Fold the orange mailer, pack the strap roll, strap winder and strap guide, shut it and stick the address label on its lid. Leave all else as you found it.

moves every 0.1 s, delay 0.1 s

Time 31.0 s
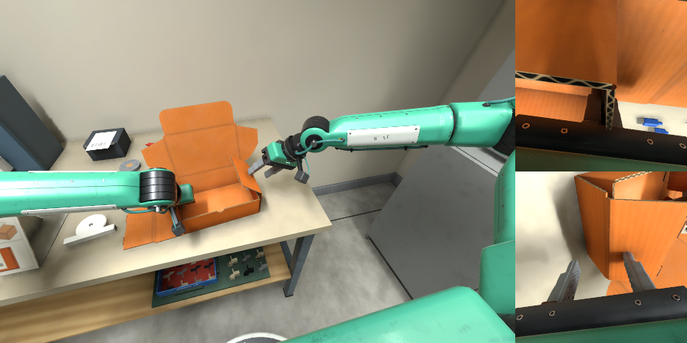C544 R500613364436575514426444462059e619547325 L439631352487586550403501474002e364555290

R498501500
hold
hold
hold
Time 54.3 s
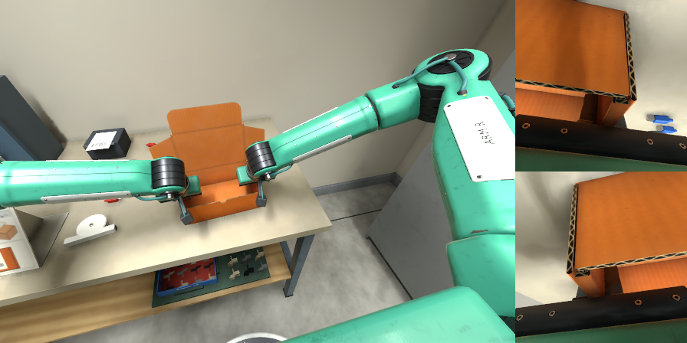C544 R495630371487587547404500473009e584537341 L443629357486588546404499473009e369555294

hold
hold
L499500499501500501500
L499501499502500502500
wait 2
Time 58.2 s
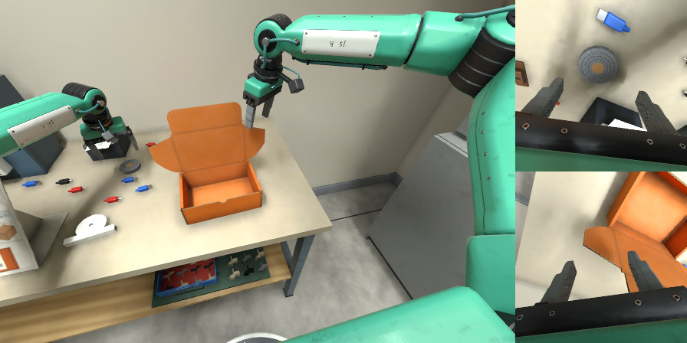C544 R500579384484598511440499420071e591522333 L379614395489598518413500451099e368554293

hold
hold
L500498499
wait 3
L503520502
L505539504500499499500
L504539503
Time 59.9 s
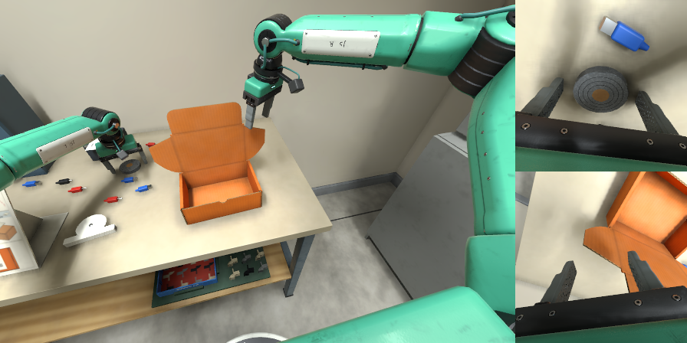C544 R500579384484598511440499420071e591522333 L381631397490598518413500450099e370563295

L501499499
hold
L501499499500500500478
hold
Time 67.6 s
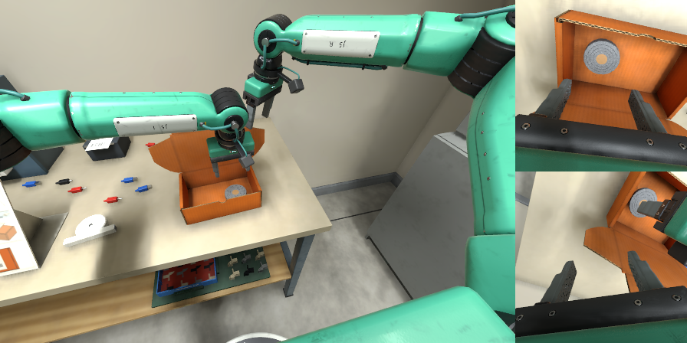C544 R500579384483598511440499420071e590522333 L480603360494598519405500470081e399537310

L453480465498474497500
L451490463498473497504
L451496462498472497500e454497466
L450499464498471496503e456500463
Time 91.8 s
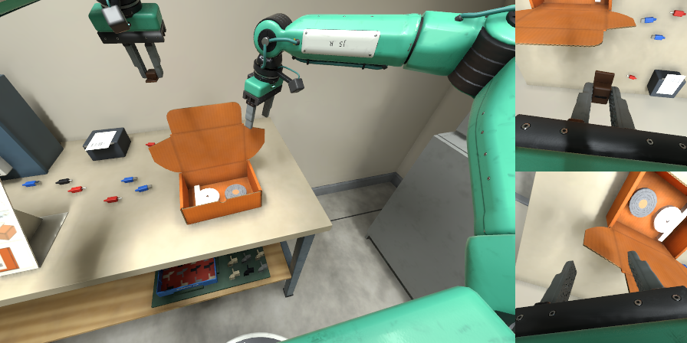C544 R500579384483598511440499420071e590522333 L442542373496595530401500488023e382516291

L532501448499498499500
L532500448500498500500e500489492
L534500448499498500500e505487494
L536500455499498499500e511488500
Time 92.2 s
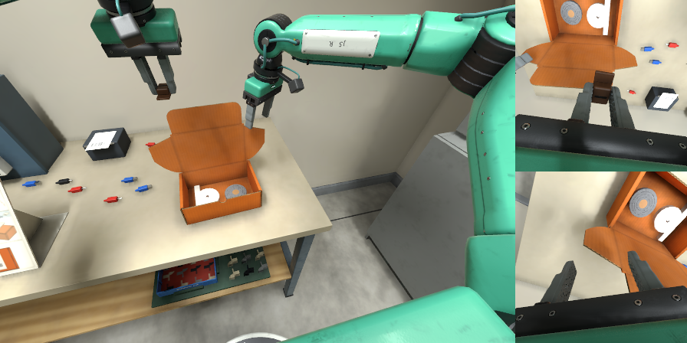C544 R500579384483598511440499420071e590522333 L455542350495595530401500485023e380511286

L539501484499496499500e525489512
L540503514499495500500
L534514534500495500500
L524528539501495500500
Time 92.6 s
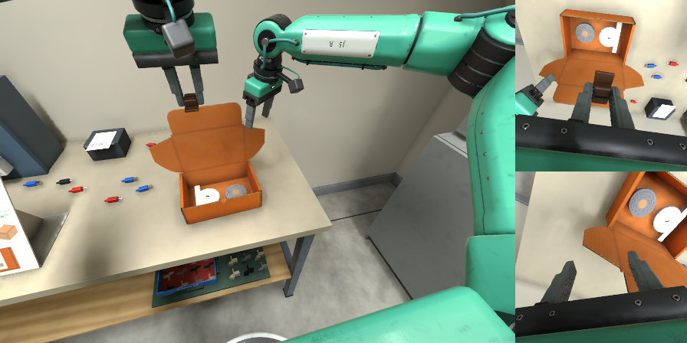C544 R500579384483598511440499420071e590522334 L474544345493596528402499479023e395507294

L513542529
L507553516501499499500
L504558509501499499500e501526515
L503559507e502525514
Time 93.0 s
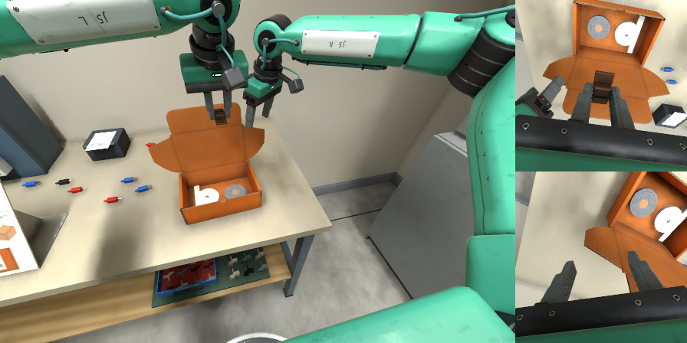C544 R500579384483598511440499420071e590522333 L479561355492596528403500475023e399514300

L503559506
L503557506500500500500
L502551505500499500500
L502542504
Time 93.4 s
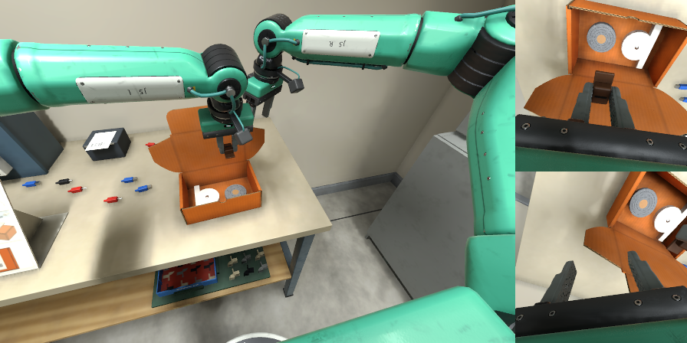C544 R500579384483598511440499420071e590522333 L481587359492596528403500474023e400525306

L502531502
L501521501
L500510500
hold
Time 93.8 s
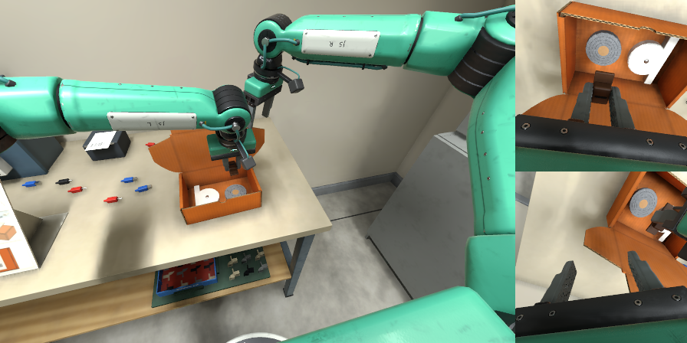C544 R500579384483598511440499420071e590522333 L482602361492596528404500473023e402533309

hold
hold
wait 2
L499500500
hold
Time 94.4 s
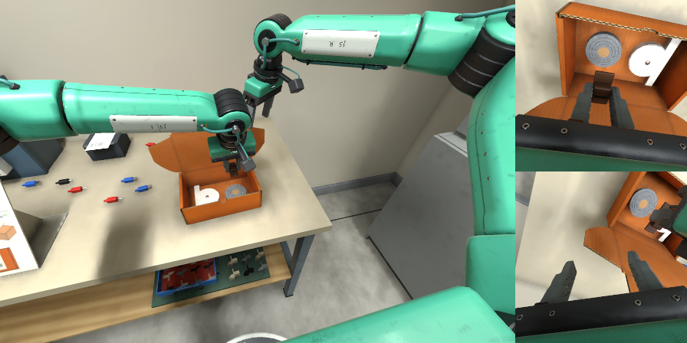C544 R500579384483598511440499420071e590522333 L482603361492596528404500473023e402533310

hold
hold
L500509499
L500521499
L500531499e503515505
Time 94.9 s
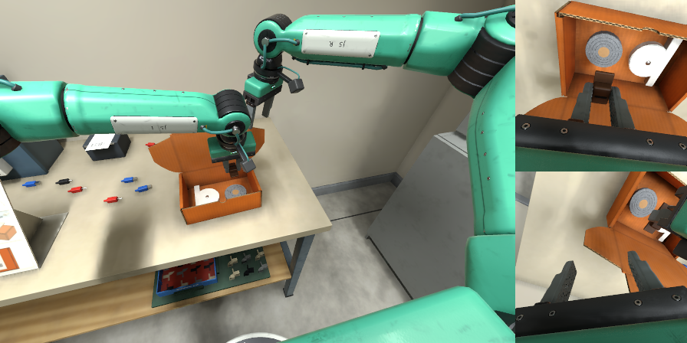C544 R500579384483598511440499420071e590522333 L482606361492596528404500473023e402536311

L499536499
L499535498
L500529498
L500521499
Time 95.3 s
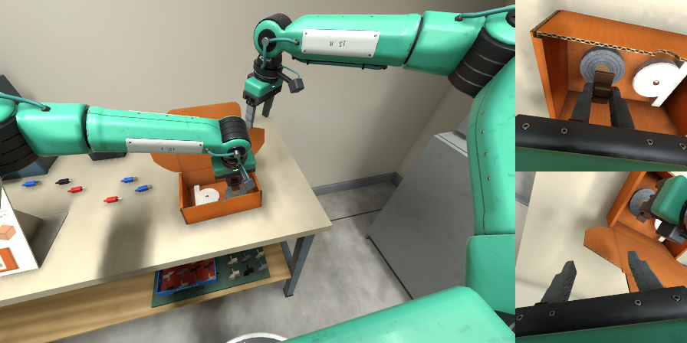C544 R500579384483598511440499420071e590522333 L482620361492596528404500473023e403542312

L500515499
L500507499
hold
hold
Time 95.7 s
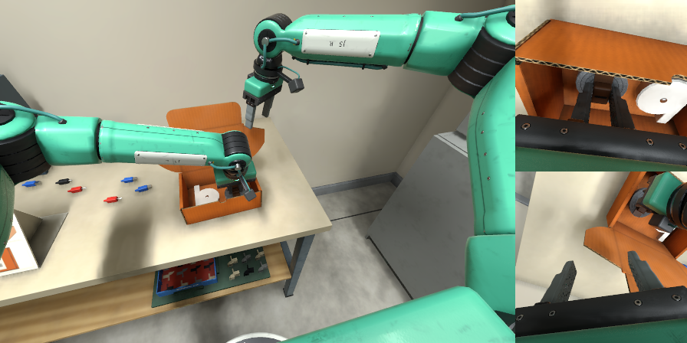C544 R500579384483598511440499420071e590522333 L482627361492596528404500473023e404546313

L499499499500500500510
L499499499500500500508
hold
hold
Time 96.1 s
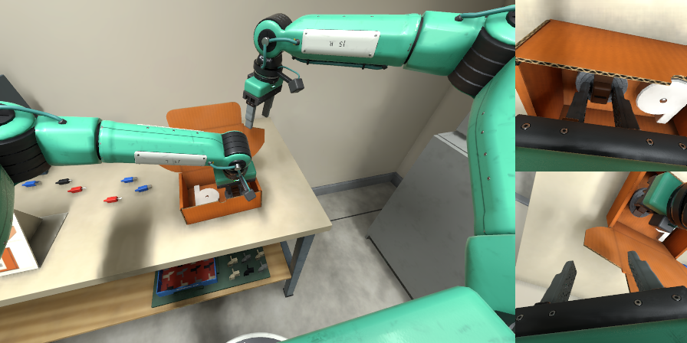C544 R500579384483598511440499420071e590522333 L482627361492596528404500473031e404546313

L500492499
L500481499
L499468499
L499456499
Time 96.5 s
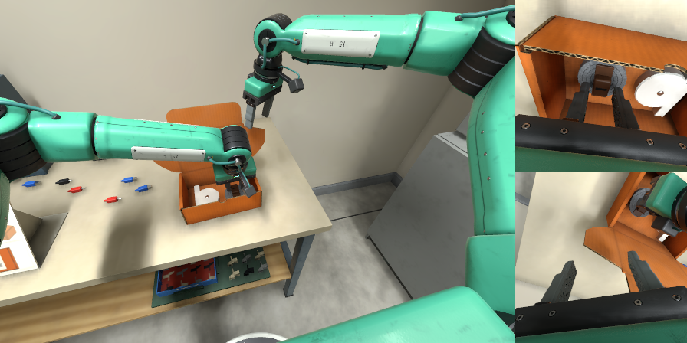C544 R500579384483598511440499420071e590522333 L482619361492596528404500473031e403542312

L500455499
L500462499
L493463495499502500506
L482457488499508500500e478479484
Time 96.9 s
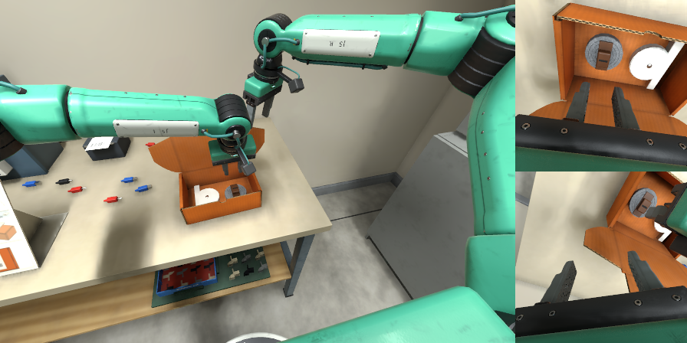C544 R500579384483598511440499420071e590522333 L482604361492596528403500474031e402535310

L471458480498514500511e465481477
L461466474497518500500e454490471
L453476480496520499509e451500469
L448481495496520499500
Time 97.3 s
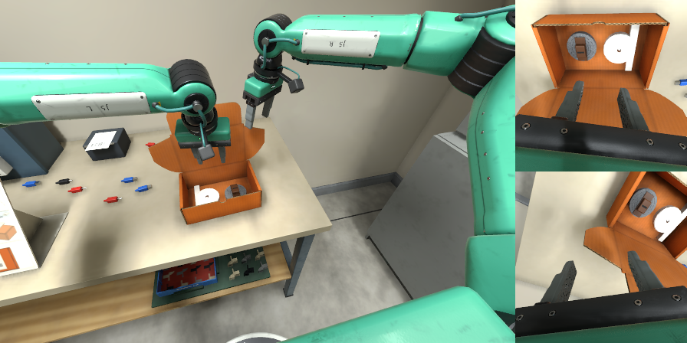C544 R500579384483598511440499420071e590522333 L468587353498596526400499496055e387527301

L447484510497519500507
L449487521497517500500
L454489525497515500505
L461490524498513501500
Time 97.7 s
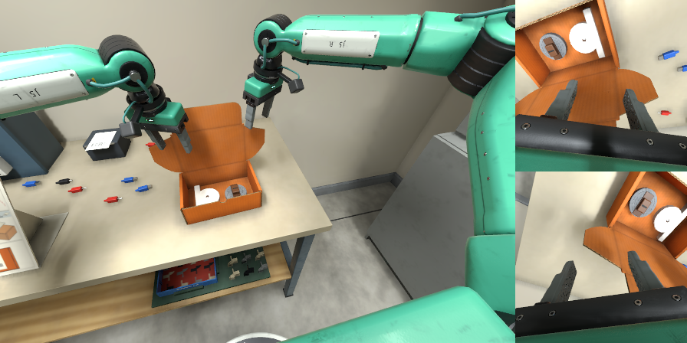C544 R500579384483598511440499420071e591522333 L443580360507598520404501526068e369532288

L469491518499510501500
L477493513500507500500
L486496508500504500500
L495498503
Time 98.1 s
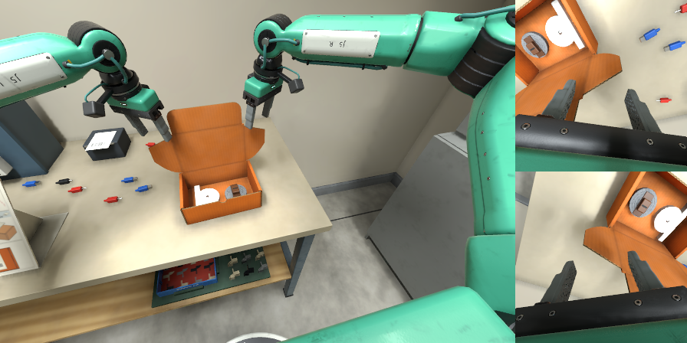C544 R500579384483598511440499420071e591522333 L432578367509598518407502537068e367534287

L500499500500500501503
hold
hold
hold
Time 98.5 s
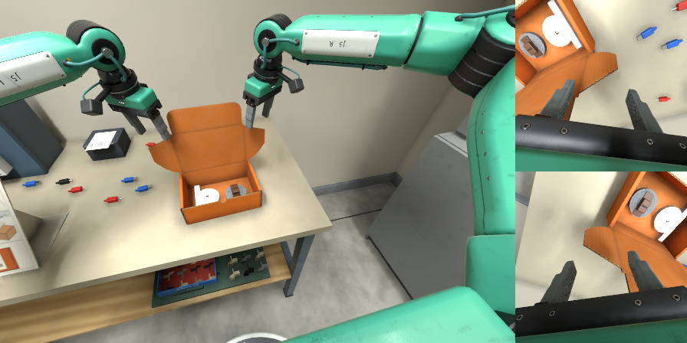C544 R500579384483598511440499420071e591522333 L432578367508598518407501538071e367534287

hold
hold
hold
L501499499
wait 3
R500508501 L500508498501500500500
R499517503501499500500 L499517497e497506499
R499522502 L499522498
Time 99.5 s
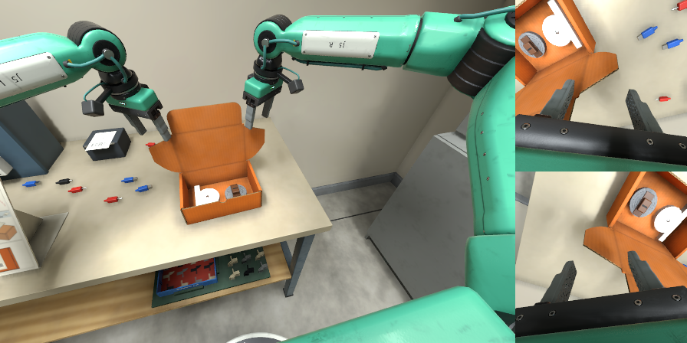C544 R500580384483598511440499420071e590522334 L432579367508598518407501538071e366535287

R500523500 L500522499
R501519499 L500519498
R500514498500500500484 L500514498500500500484
R500506497501500500500 L500507497
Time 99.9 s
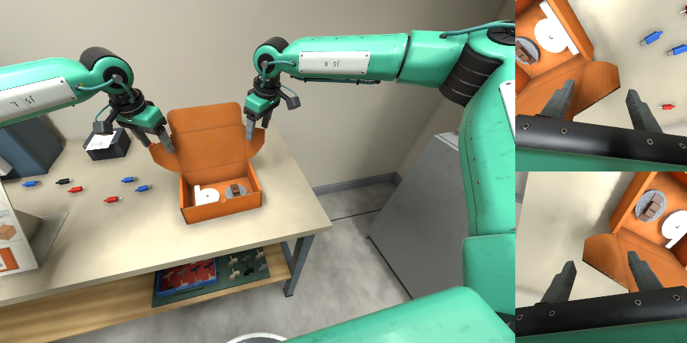C544 R499590385483598511441499419071e591527335 L432589367508598518407501538071e365538287

R501502496501500500481 L501501496501501500469
R502499493 L503499493
R501499490501500501486 L505499491501500500486
R500499488 L506499490502500501500
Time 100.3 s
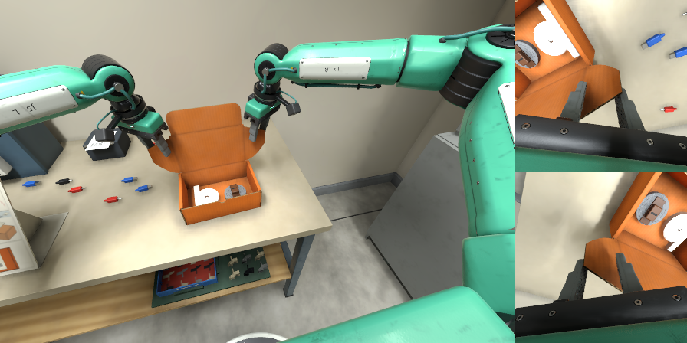C544 R500592383483598512441500419030e592527335 L433591365508598519408500538031e364539286

R500499487502500500487e503495497 L507499490502499501490
R498499488502502500500 L508499490501498500490
R497499488501505501491 L509499491501496500491
R496500488501509501500 L510500493502491500490
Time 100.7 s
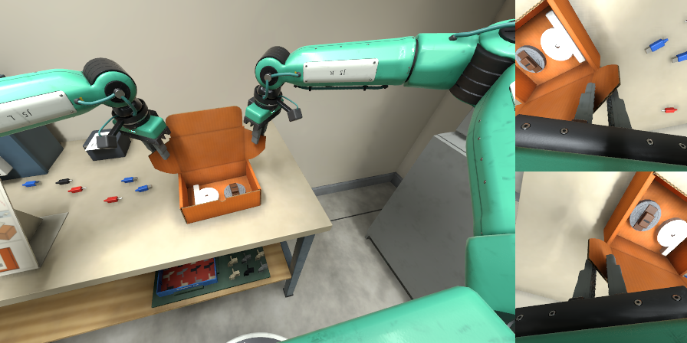C544 R499592379483597515440502420015e593526334 L435591361507597521407499537017e363539285

R497500490502513501500 L509500494502487500495
R495499491502516501500 L509499495502483500500e507492505
R494499492501520502500 L509499496501480500500
R493500492501523502500 L509499497502478499500
